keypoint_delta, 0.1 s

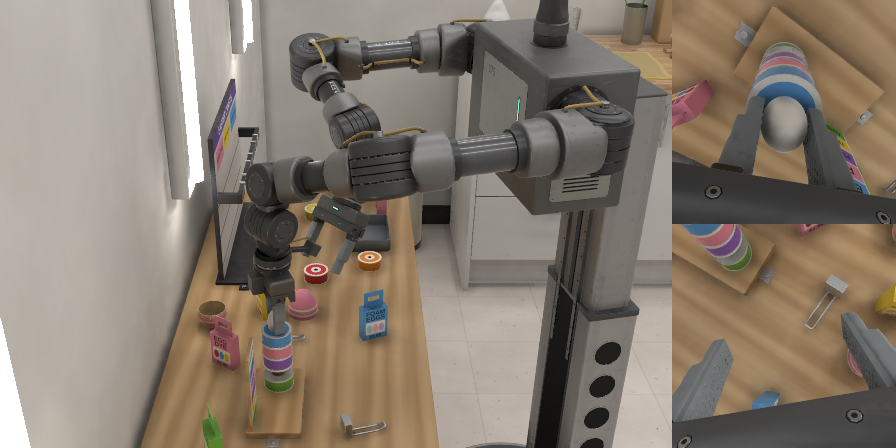R -35 894 1510, -41 83 -37, -66 0 75, 84. L -119 927 1337, 0 100 0, 35 0 -94, 30. Camera 1089, 0 47 88, 100 1 0

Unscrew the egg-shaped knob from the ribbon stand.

R500500500 L500500500511501522488501477
